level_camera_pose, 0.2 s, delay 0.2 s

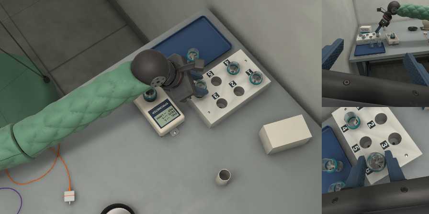R 93 982 471, 61 77 17, 27 0 -96, 35. L -219 811 967, 54 7 -84, -81 31 -49, 110. Camera 1076, -1 92 38, 100 1 0
R523745368561577517527500404035 L445703492554507416419531451110

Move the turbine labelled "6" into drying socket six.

R523747368561577517527500404026
